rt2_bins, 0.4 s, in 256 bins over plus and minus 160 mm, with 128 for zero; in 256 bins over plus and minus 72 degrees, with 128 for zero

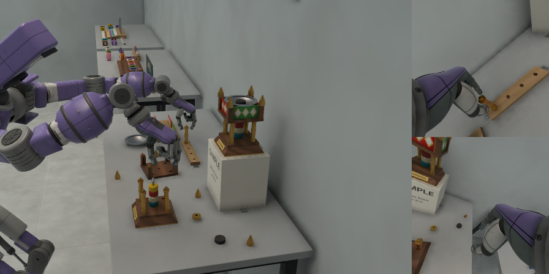R 712 -221 285, 2 1 -100, 100 -5 2, 26, tips 15 19 125, 15 76 126, 6 44 75, -10 41 65. L 669 503 98, 1 0 -100, -98 -21 -1, 17, tips 15 -24 125, 15 -69 126, 7 -44 74, -10 -40 66. Base. Camera 929 -1289 833, -9 91 -40, 99 11 2

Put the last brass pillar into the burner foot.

0 128 128 128 128 128 128 186 128 128 128 128 128 128 128 128 128 128 128 128 128 128 128 128 129 128 239 127 122 128 128 135 128 128 128 128 128 128 128 128 128 128
